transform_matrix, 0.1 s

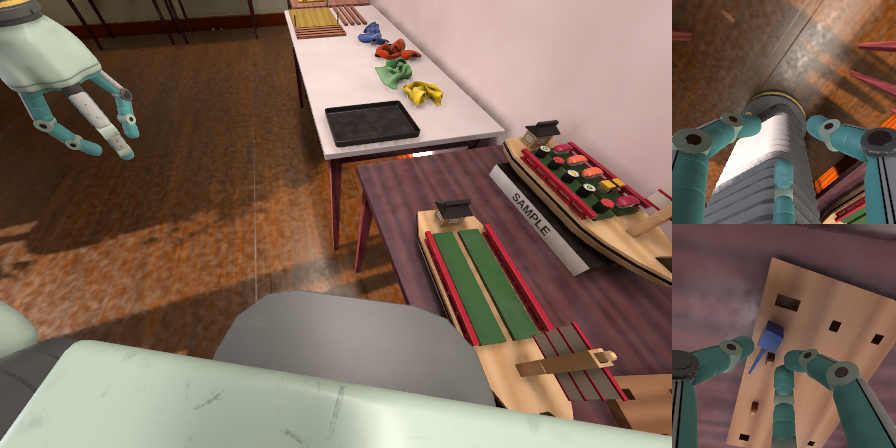R 210 -743 90, 0 0 -100, -100 5 0, 21, tips 0 -38 146, 8 4 147, -7 4 147. L 368 391 359, 0 0 -100, 100 -6 0, 46, tips 0 31 146, 27 -16 147, -26 -16 147. Base. Camera 96 9 586, 58 8 -81, 14 -99 0
right matrix: -0.046 -0.999 0.000 0.210 -0.999 0.046 -0.004 -0.743 0.004 -0.001 -1.000 0.090; gripper: 0.021; thumb: 0.000 -0.038 0.146; index: 0.008 0.004 0.147; middle: -0.007 0.004 0.147
left matrix: 0.059 0.998 -0.003 0.368 0.998 -0.059 -0.002 0.391 -0.002 -0.003 -1.000 0.359; gripper: 0.046; thumb: 0.000 0.031 0.146; index: 0.027 -0.016 0.147; middle: -0.026 -0.016 0.147
base: 0.000 0.000 0.000

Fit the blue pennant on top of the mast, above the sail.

right matrix: -0.038 -0.999 -0.001 0.211 -0.999 0.038 -0.003 -0.745 0.003 0.000 -1.000 0.074; gripper: 0.020; index: 0.007 0.004 0.146; middle: -0.006 0.004 0.146
left matrix: 0.059 0.998 -0.004 0.368 0.998 -0.059 -0.003 0.390 -0.003 -0.004 -1.000 0.359; thumb: 0.000 0.031 0.147; middle: -0.027 -0.016 0.147
